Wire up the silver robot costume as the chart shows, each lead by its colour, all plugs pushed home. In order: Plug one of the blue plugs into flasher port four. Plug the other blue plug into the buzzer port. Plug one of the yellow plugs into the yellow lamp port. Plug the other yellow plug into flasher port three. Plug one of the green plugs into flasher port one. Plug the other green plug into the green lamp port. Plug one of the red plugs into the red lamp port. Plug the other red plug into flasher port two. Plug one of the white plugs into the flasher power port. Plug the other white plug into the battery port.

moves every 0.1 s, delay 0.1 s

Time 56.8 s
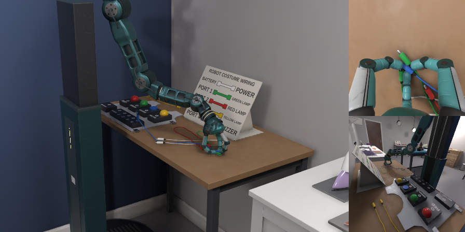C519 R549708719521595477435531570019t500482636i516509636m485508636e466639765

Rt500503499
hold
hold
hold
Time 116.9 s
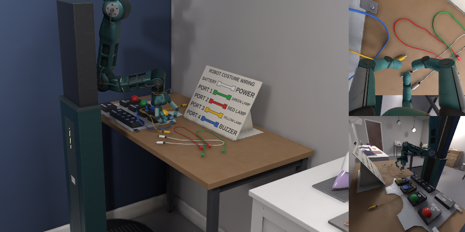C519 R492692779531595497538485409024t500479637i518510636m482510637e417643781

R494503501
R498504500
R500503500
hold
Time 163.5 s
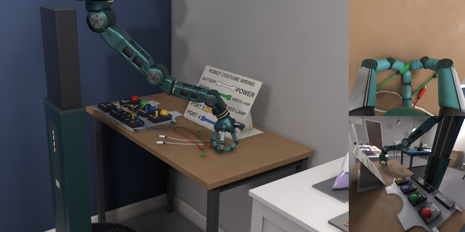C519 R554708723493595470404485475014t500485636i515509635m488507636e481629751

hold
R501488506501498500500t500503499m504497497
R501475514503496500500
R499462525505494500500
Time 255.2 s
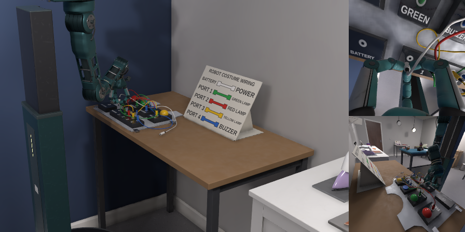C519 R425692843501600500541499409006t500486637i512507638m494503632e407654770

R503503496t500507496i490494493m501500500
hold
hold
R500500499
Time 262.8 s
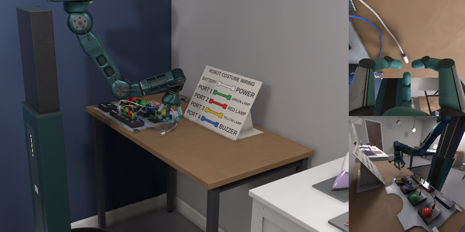C519 R490697777481597483512485402025t500479637i518510636m482510637e439646759

R484532490499500506500
R491522494
R496512497
R498507499499500500500
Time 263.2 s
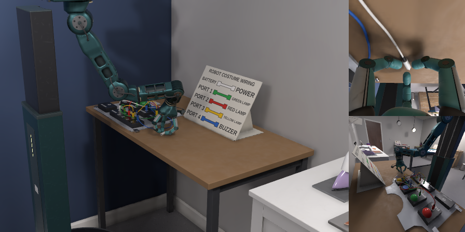C519 R485707774475595482513485402025t500479637i518510636m482510637e437647758

hold
hold
hold
hold
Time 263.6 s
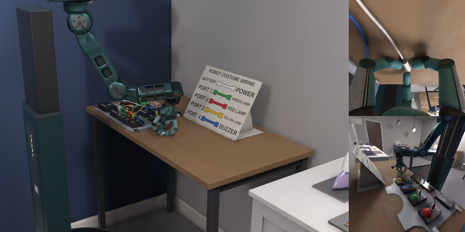C519 R485708774475595481513484402024t500480636i517510636m482510637e437647758

Rt500502500i498499500m503498499
Rt500504500i496498500m505497499
Rm505497500
Rt500504500i496498500m504498500
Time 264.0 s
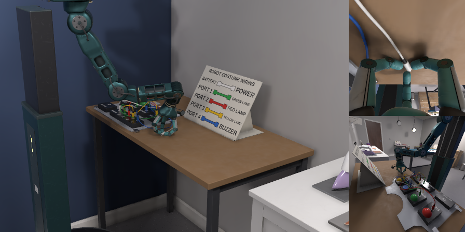C519 R485708774475595481513484402018t500483636i515509636m485509636e437647758

Ri496498500m504498500
Rt500499500i499500500m501499499
Rt500500499i497498498m504498497
Rt500501498i496498497
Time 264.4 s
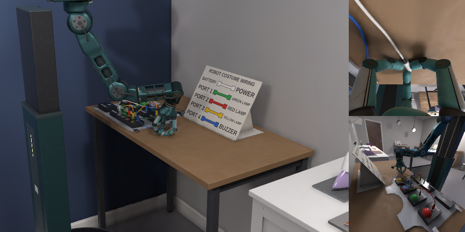C519 R485708774475595481513484402014t500484636i514508637m487508637e437647758

Rt500501499i498499498m502499498
hold
hold
R500489505502502499500i497498499m503498499
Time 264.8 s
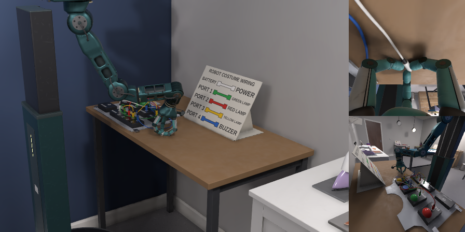C519 R485708773475595481513484402014t500485635i514508636m487507636e437647758

R500476511503503497500
R500461518503505494500t500501500
R499451525504506492500t500502500i496498498
R497446530505507491500t500502499i496497497m502499499
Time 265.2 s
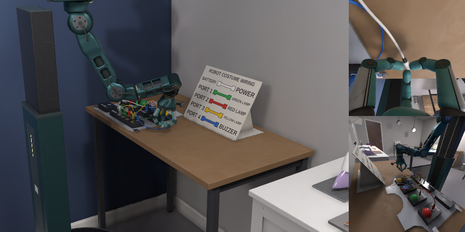C519 R486693781482598487505488401012t500485636i513507636m489506635e433649759

R495449534506506492500t500503498m503498498
R491456541506505493500i496497496
R486465547505504493500i496497496m502498498
R480479553504502494500t500502499i495497497
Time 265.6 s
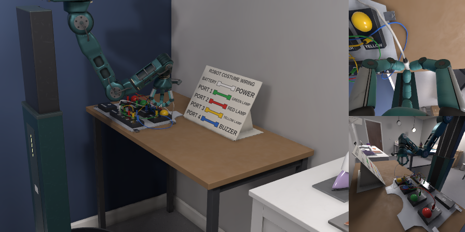C519 R483676795492600495497495400011t500485635i513507636m489506635e432649762

R476491556503500496500i495496497m502499499
R473500556502498497500i495496496
R470505554502498497500i495496496
R467507551503498497500i496497496
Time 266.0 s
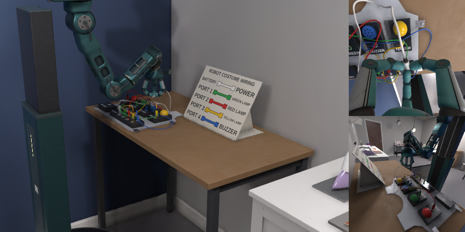C519 R473673818498600498498498400011t500485635i513507636m489506635e427649770

R463506549503498497500i496496496
R460505547503497497500i496496496
R457505545503497497500i496496496
R455505543503498497500i496496496
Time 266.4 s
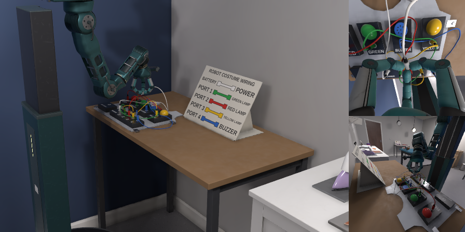C519 R457676839503600502501502400011t500485635i513507636m489506635e420650775

R454507542503498497500i496496496
R454511540503498497500i496496496
R456517537503498496500i496496496
R462525532503498496500i496496496m501499500
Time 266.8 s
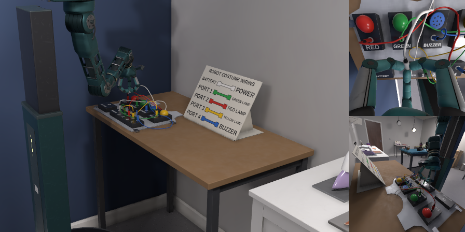C519 R435681858508600505504505400011t500485635i512507636m489506635e410650781

R469531526503498497500i496496496
R479530519502499498500i496496496
R487525512501499498500i496496496
R493517507i496495496
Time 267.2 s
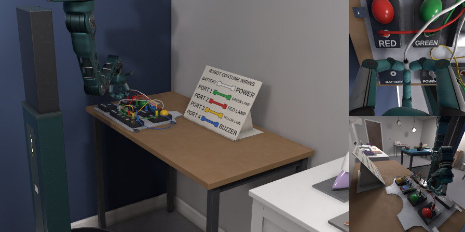C519 R425692867512599507507507400011t500485635i512507636m490506636e406650782

R496511504501500499500i497496497m500499500
R498506502t500501499i498497498m499500501
R499503500501500500500i498497498m499500501
Ri498497498
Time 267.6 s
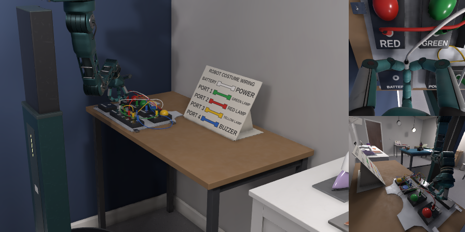C519 R424696868513599508507507401011t500485635i512507635m489506636e405650782

R500500500i498497498m499500500
Ri498497498m499500500
Ri498497498m499500500
R500501500i498498498m502499498
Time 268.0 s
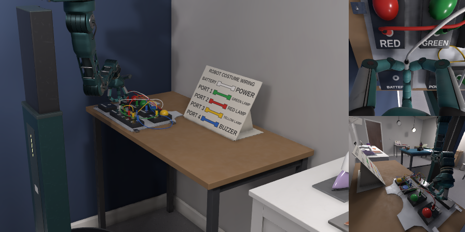C519 R424696868513599509507508401011t500485635i512507635m489507636e405651782

R500504500t500502499i497497498m503498497
R499509499i497497498
R497511498500499500500t500503498i496496497m503498498
R496511497t500504498i495495496m504497497
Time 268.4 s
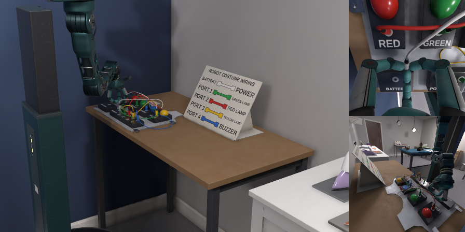C519 R424698868513599509507508401011t500485635i512507635m490506635e405651781

R494506496t500505498i495495496m505497497
R493501495i495495496
R493498495499500502500i495495496
R493497495497500504500i494495495
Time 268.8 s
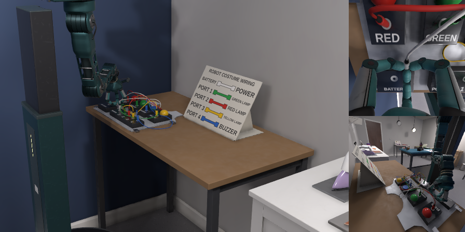C519 R421700866512599508508507401009t500486636i512507636m491505635e404651779

R492496495496500506500i494495495
R492496495495500507500t500505497i493494495m504497497
R494496496495500507500t500506496i492493494m503498498
R497494497496500506500t500507495i491493493m503498498
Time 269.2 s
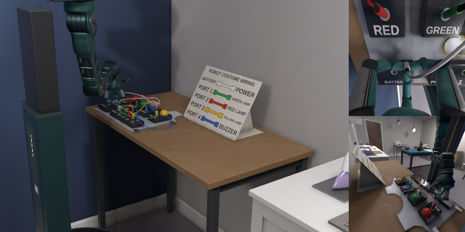C519 R418699865504600503507503400007t500485636i512507636m495503632e405651781

R498489498497500504500i491493492m503498497
R497486499498499502500i491492492
R491485504500494500500t500506496i493493494m502499499
R484488507500488500500t500505497i494494495m500500501
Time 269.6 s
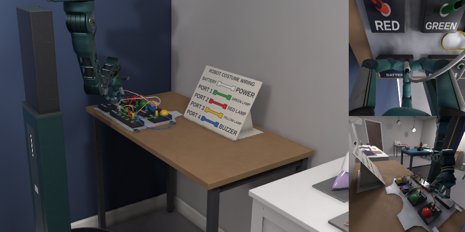C519 R417694864500600500509500400007t500485636i512507636m495503632e406650783

R482494508500486500500i494494495
R486500507500488500500i494494495
R490502505500492500500i494494495m501499499
R494503503500496501500i494494495
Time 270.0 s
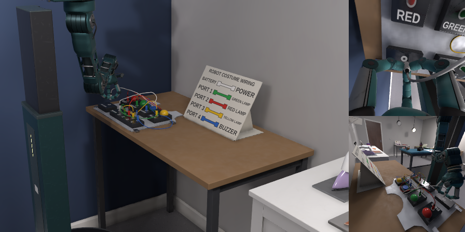C519 R410692867500600500526500404007t500485636i512507636m494503633e405649786

R497502501500498501500i494494495
R499501500i494494495m501499499
Ri494494495
Ri494495496
Ri494495496
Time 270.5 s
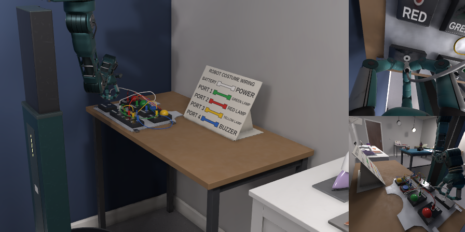C519 R409693868500600500529500404007t500485636i512507636m494503633e405648787

Ri495495496
Ri495495495
Ri495495495
Ri495495495
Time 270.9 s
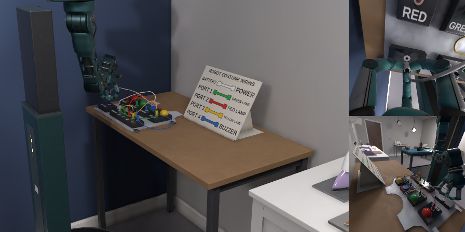C519 R409693868499600500529500404007t500485636i512507636m494503633e405649787

Ri495495496
R500500500500500499500i495495496
R500503499501500497500i495495496
R499505499502500495500i495495496
